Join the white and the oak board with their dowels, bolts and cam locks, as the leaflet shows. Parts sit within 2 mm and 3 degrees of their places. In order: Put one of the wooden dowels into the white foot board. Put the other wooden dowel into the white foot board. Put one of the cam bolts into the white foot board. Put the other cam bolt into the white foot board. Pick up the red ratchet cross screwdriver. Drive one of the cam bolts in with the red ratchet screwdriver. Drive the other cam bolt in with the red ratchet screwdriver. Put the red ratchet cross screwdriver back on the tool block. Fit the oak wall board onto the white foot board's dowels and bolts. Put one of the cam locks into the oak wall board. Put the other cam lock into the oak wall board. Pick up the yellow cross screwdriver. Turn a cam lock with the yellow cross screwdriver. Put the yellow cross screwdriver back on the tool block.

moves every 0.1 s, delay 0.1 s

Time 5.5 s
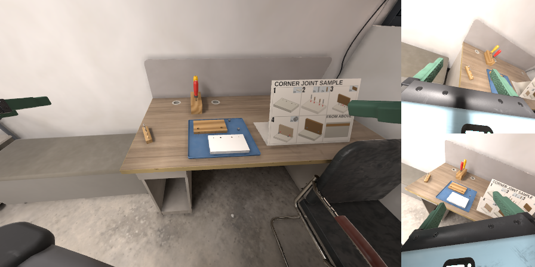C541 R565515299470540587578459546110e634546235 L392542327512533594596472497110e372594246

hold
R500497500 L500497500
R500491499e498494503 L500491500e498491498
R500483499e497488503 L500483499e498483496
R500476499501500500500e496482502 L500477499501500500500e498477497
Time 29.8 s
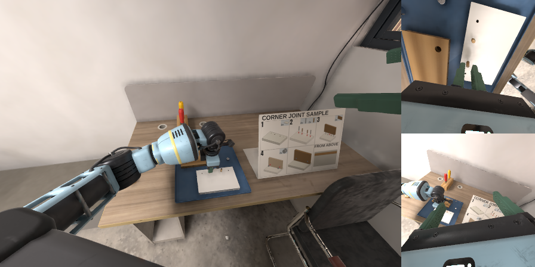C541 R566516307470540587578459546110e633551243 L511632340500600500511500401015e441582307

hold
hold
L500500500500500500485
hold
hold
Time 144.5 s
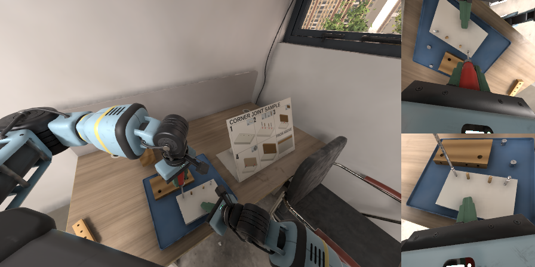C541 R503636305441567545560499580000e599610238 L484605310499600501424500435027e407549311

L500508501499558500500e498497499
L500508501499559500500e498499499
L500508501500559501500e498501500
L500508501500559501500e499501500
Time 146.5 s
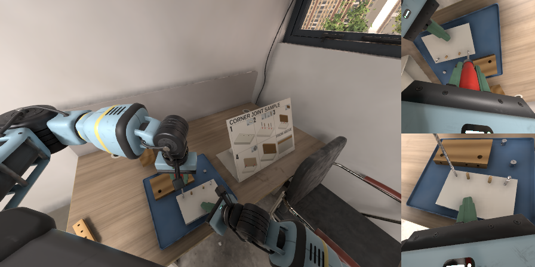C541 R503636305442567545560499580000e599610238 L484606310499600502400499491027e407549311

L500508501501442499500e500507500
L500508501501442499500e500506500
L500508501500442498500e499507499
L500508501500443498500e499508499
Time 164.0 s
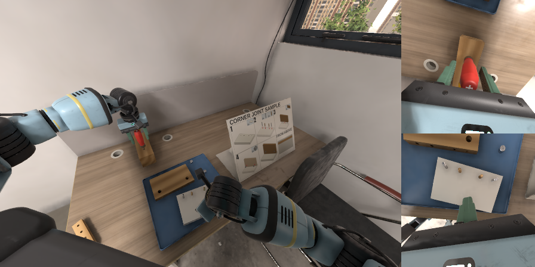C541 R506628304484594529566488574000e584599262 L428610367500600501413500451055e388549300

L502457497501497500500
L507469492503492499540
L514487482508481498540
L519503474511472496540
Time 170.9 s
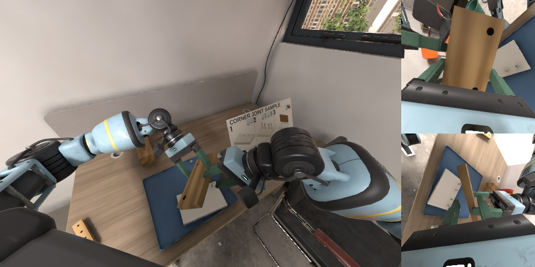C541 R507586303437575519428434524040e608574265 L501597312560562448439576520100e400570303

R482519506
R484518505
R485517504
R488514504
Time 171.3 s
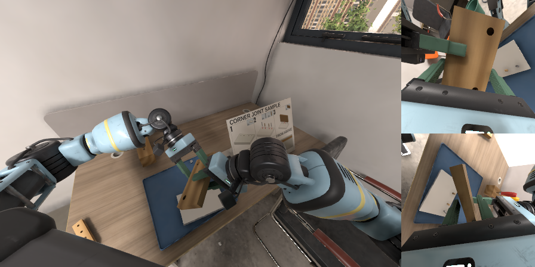C541 R499594305437575520429434523040e602579267 L501597312560562448439576520100e400570303

R493509502
hold
hold
R500500500500500500460
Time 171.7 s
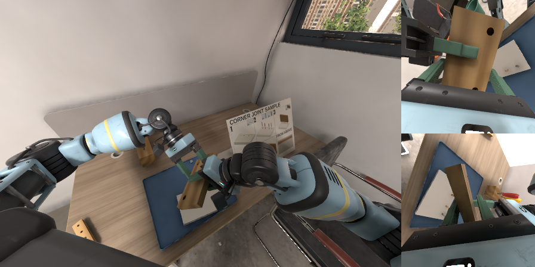C541 R497597306437575520429434523040e599581268 L501597312560561448439576520100e400570303

R499500500
hold
hold
hold
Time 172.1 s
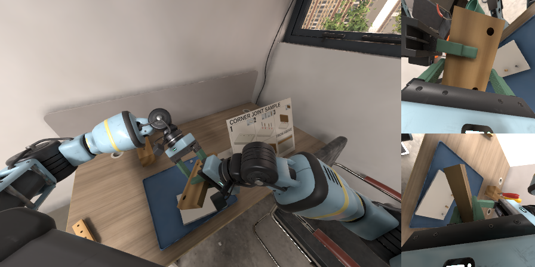C541 R497597306437575520428434523018e599581268 L501597312560562448438576520100e401570303

hold
L500500500500500500510
hold
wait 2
L496495504
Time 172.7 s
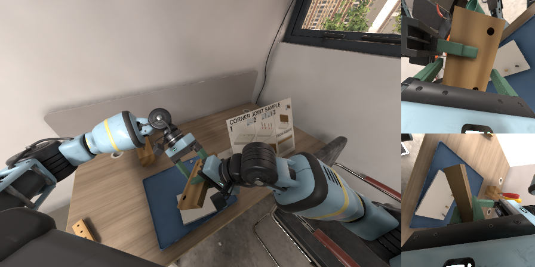C541 R497597306437575520428434523018e599581268 L501597312559562449438576520110e401570303

L488487511
L482482515
L481482515
L487486511
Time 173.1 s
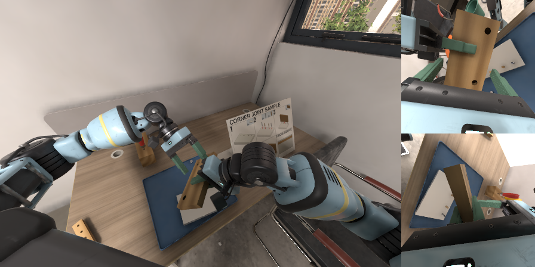C541 R497597306437575520428434523018e599581268 L496592316560562449438576520110e399568303

L494493506
L499499501
hold
hold
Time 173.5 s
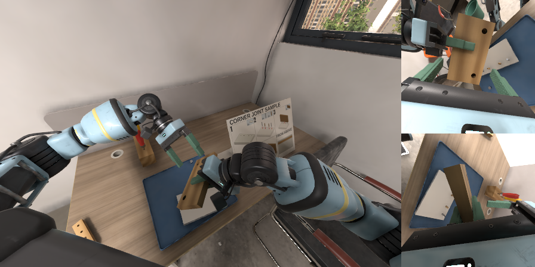C541 R496597306437575520428434523018e599581268 L493589319560562448438576520110e397566303

hold
R503502497491509497500 L497499500494493506460
R506504494483519494500 L494499500487484513460
R508506493478527491500 L490498499480475520460
R509507491476533489500 L487498499475468525460e485484495
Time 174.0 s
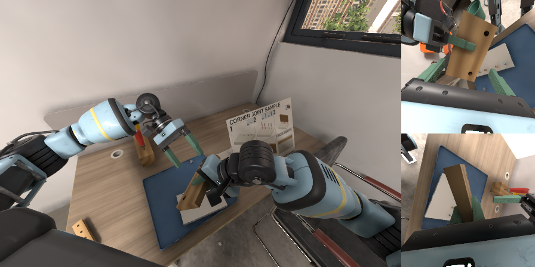C541 R498598305443580518430441541018e597580269 L492589319559563449430571505094e396565303

R509507491476537489500 L487498499473465526460e485482495
R509507493478539489500 L487497499473464526460
R508507496480542490500 L487498500473464525460
R506507498483545490500e483495510 L486497500472463525463
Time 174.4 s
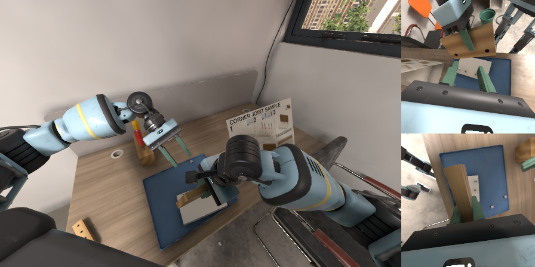C541 R502602301466593511460475588018e590578274 L486588318559566454423530444036e390558300

R504507501485546492500e488487510 L486498499472462524500
R503506503488548494500e493480511 L487497499472461523500
R502506506490550496500e492487508 L487497499473462522500
R500507510491551497500e491493506 L487498499472461522500
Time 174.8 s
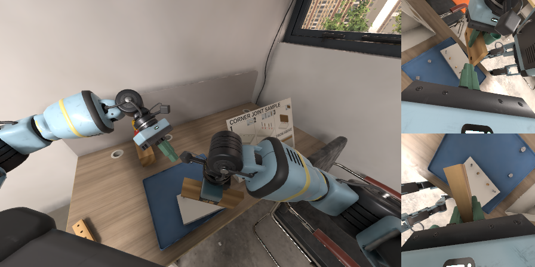C541 R504605301483598505526500596018e584573278 L480586318559570459466475409000e384552297

R499506512492551498500e491493505 L487497499473460521500
R498507512493552499500e490499503 L487498499473460521500
R498507512495552499500 L488499499473460520500
R498506512495551498500e490498503 L490501498473459519500
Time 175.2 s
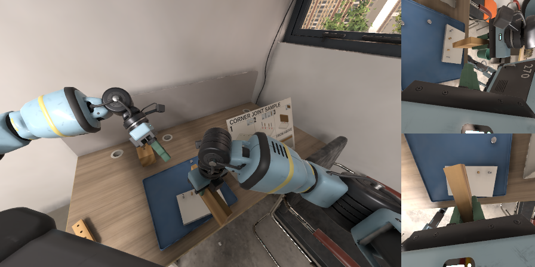C541 R503608306490599502587508548018e580571280 L474585318559573464532439428000e379547293

R498506512496552498500e491495504 L492502497474458518500
R498506513497552498500e489501502 L494504497475458518500
R498507512497552498500e487506500 L496507496475457517500
R498506512497552498500e489497503 L498508495476456515500
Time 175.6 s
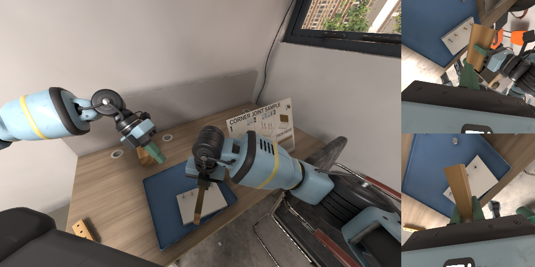C541 R503612311495600502596506472018e576572281 L471587317558576471578438490000e375544289

R498506512498550498500e490495504 L499509494477456514500
R498506511499545498500e490501502 L500509494478457513500e496492495
R499510507499532499500 L501510494478457511500e496491495
R500513504500517499500 L501510494479457510500e497494496
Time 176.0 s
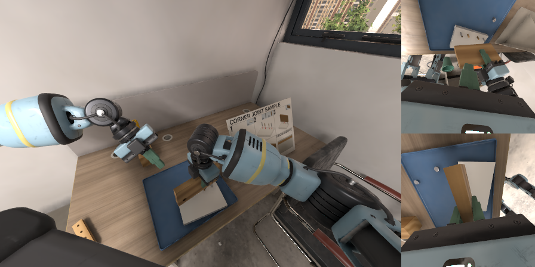C541 R502615316499600500551501414018e571571282 L470590314556581482571464560000e372541286

R500510501500507499500 L504511493481460509500e499497499
R499504500500502500500 L508513493483463507500e502498503
L515513494489474504500e509498510
L520512496495488502500e514499516
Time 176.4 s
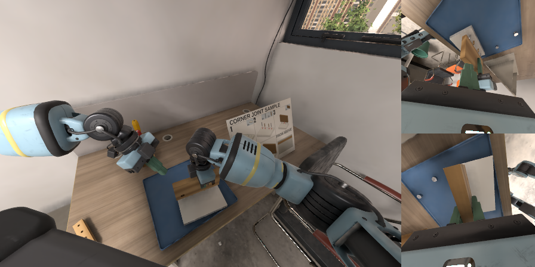C541 R501619318500600500536500407018e569574282 L472596311553584491525495597000e372540286

R501499500 L516508497
hold
hold
hold
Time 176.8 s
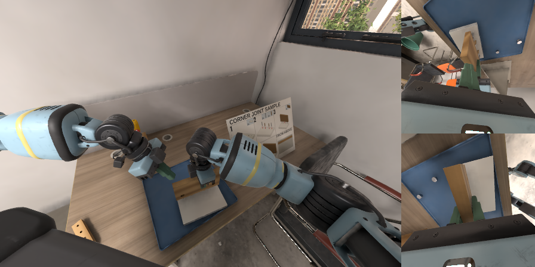C541 R501619317500600500537500407018e569574281 L478599310553585493514499599000e376539290

hold
hold
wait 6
R500499504
R500500507
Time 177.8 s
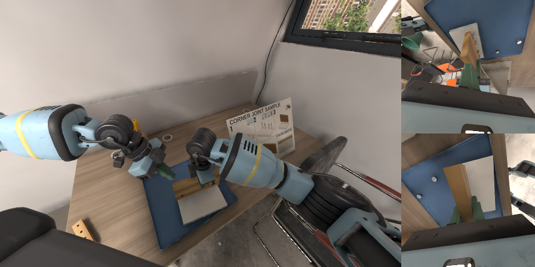C541 R501619317500600500537500407018e569574282 L478599310553585493515499599000e376539290

R500503505500500499500
R500506502
R500507500
R500507500
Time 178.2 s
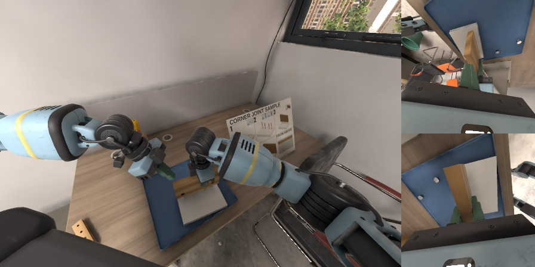C541 R501620319501600500537500407018e568573282 L478599310553585493515499599000e376539290

hold
hold
hold
R500506500
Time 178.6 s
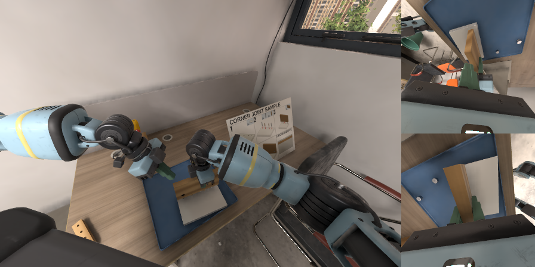C541 R501622320500600500537500407018e568574281 L478599310553585493515499599000e376539290

R500511500
R500514499
R500519499 L501502501
R500523499500500500500 L506508500
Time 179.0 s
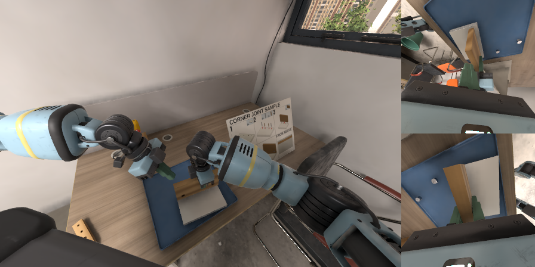C541 R501624320500600500537500407018e568575282 L478599310553585493515499599000e376539290

R500525499 L510515499499500500500
R500526499 L510518500
R501528500 L508518500
R501530500 L504517501
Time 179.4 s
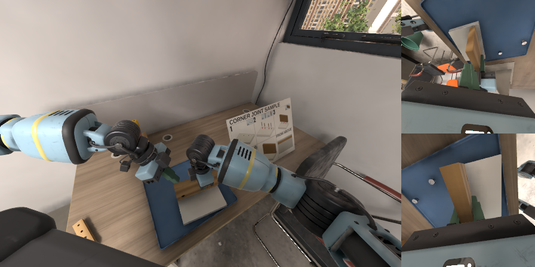C541 R501628320500600500537500407018e567577281 L481604309553585492515500599000e379541294

R501525500 L501516501
R501522499 L500512501
L500509502
R501523499 L500508503
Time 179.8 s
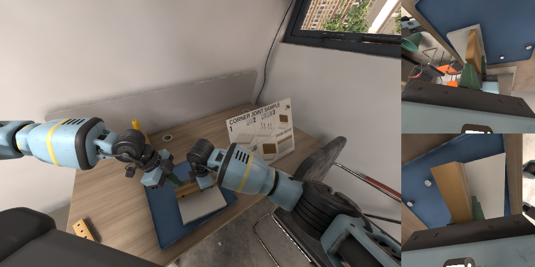C541 R501632321500600500537500407018e567579281 L482611309553585492515500599000e381544296

L500509503
R502522500 L499512503
R502522500 L499515503e504501503
L500517503e505503504
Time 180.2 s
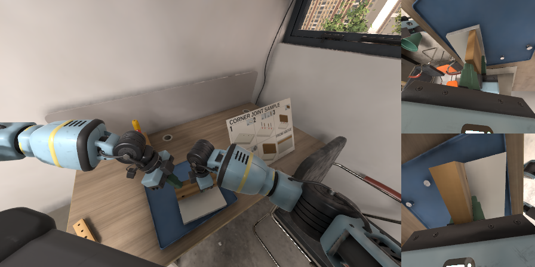C541 R501633321500600500537500407018e566579281 L483612309553584492515499599000e381544296

R502521500 L500518503e505505504
L500519503
hold
hold
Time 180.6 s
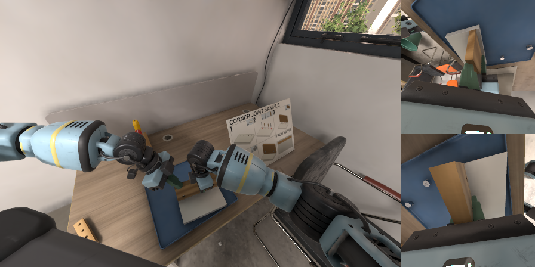C541 R501634321500600500537500407018e566580281 L483613310554584493515499599000e381544297

R502515500 L500509503
R502510500 L498499503
R502505500 L492491503
R502501500 L486484503
R502500500 L481484503
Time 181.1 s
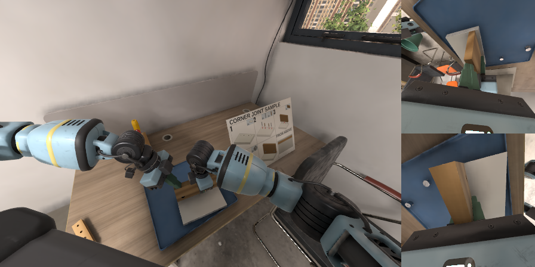C541 R501633319500600500537500407018e567579279 L481611309553584492515500599000e380543294

L481488502
L488494501
hold
hold
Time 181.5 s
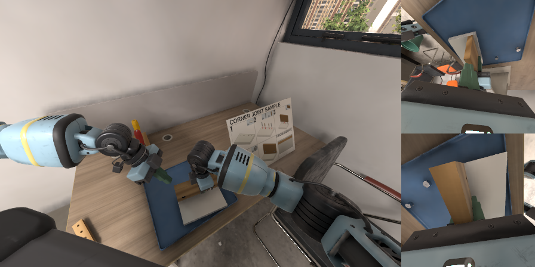C541 R501634320500600500536500407018e567579279 L474606310553585492514500599000e374542288

hold
hold
hold
L500502500
hold
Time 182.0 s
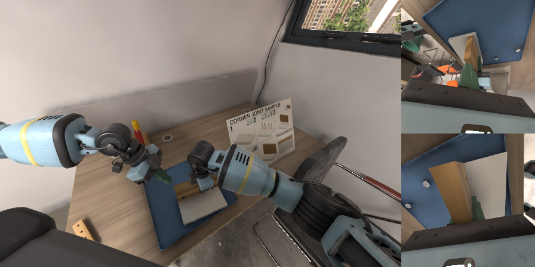C541 R501634320500600500536500407018e567579279 L474606310553585492515500599000e374542288

hold
hold
R501489500501498500500 L503503503506509501535
R503479499501494500500 L506505506514520503500
R508481497502481501500 L508507509520530504500e517496516
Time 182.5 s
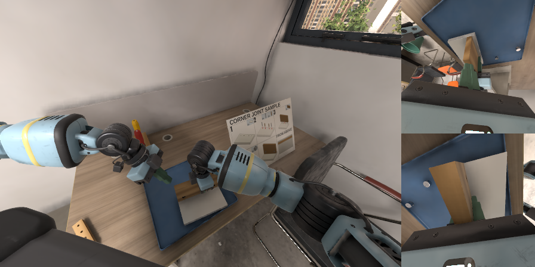C541 R502632320500600500538500407018e568579280 L474607311552585493520496598003e375542289

R514491494504467502500 L510509511524537505500e519494518
R518497492506457502500 L511509512525541506500e522495519
R520497492507452501500 L511509512524542508500
R521496492508451500500 L511508513522543508500
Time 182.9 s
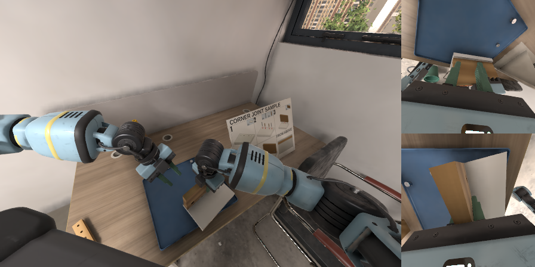C541 R507627317496600507574507434018e578575279 L478610315543590497567470568035e383540296

R520497491509451499500 L511509513521544509500
R520497491511450498500 L511509513519545509500e527494517
R519497491512451498500 L512509512517546509500e528493516
R518496490513453498500 L512508512515547510500e529495515
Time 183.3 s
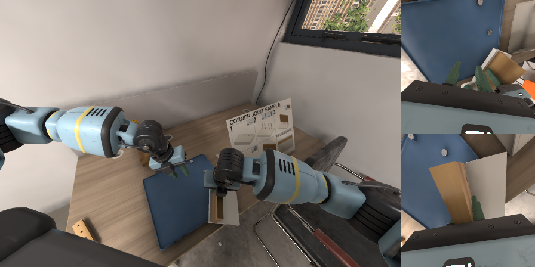C541 R516626314489598517599511505018e594571275 L483614321531595502595469500035e394539304

R516494489515454498500 L511508512513547510500e528497513
R515495488517455498500 L511509512511547509500e527498511
R514494489519456499500 L511509511509549509500e527500510
R513494488521458499500 L511509511507550509500e527500509
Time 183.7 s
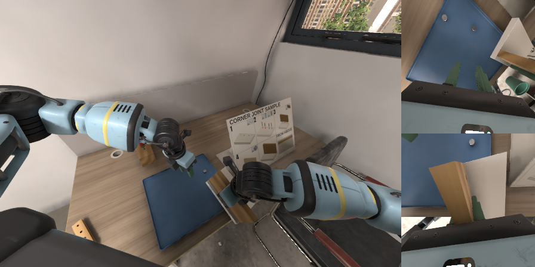C541 R523624309475593528571498570018e609567267 L488617326519598504572488432035e406537310

R512493487523460499500 L512508511505550508500
R511492486525462499500 L512508511504549508500
R511492486527463498500 L512508511503549508500
R511492487529465497500 L511508511502549507500
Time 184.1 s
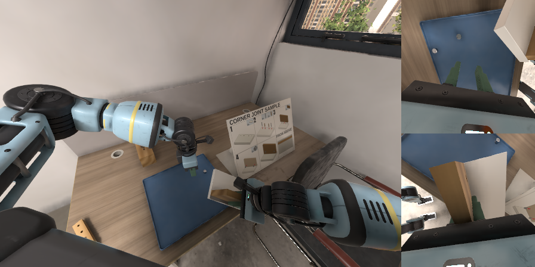C541 R529622304455581538519467593018e623564255 L494622331509600501506501400035e418538314

R510491487531467497500e522488470 L510508511501545506500
R510491487533469497500 L507511507500532505500
R510491486534471497500 L504513504500518503500
R509492488530477497500 L502509502500507501500
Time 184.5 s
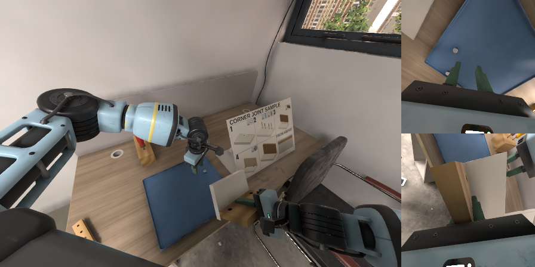C541 R533618299437563545473428564018e633559241 L498626336500600500446500416035e428542316

R507494491522485497500e508504477
R503497496512493498500 Le501497500
R501499499504498500500
hold
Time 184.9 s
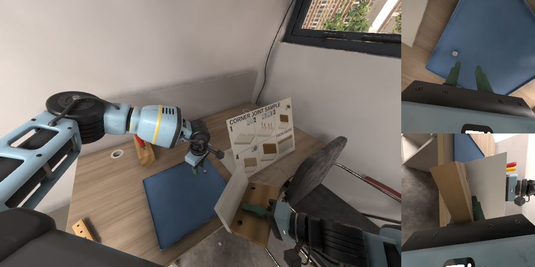C541 R536616295428551547458414528018e637560231 L498628336499600500441499420035e430543316

hold
hold
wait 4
L499499500
hold
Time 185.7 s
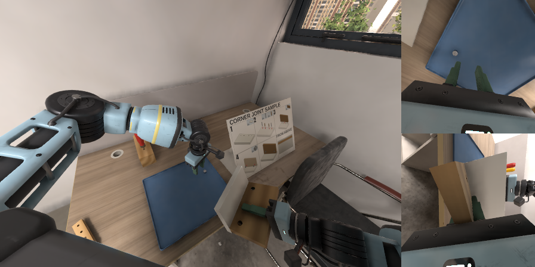C541 R537616295428550547458414528018e637560231 L498628336499600500441499419035e430542316

hold
hold
L508509507500500500491
L515518513500499499500
L518521515500498499500
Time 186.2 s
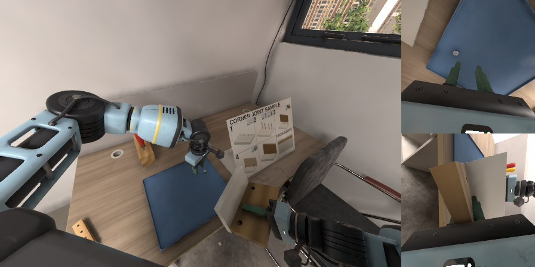C541 R537616295428551547458414528018e637560232 L499629338499600500441499419032e432544316

L516518514
L509511508
hold
L500500500
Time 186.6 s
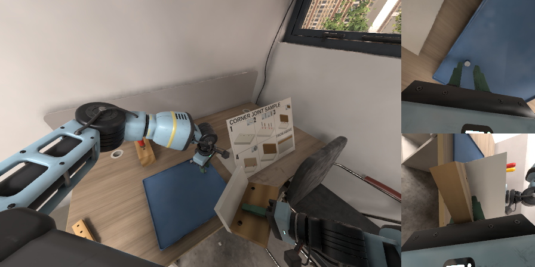C541 R536616295428551547458414528018e637560231 L506637343500600500442500418026e440550316

hold
hold
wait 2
L499506500500500500493
L500512501
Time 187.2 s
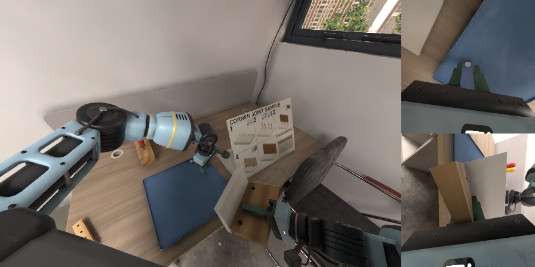C541 R537616295428550547458414528018e637560231 L506637343500600500442500418025e440550316

L500513501
L500510501501501500500
hold
hold
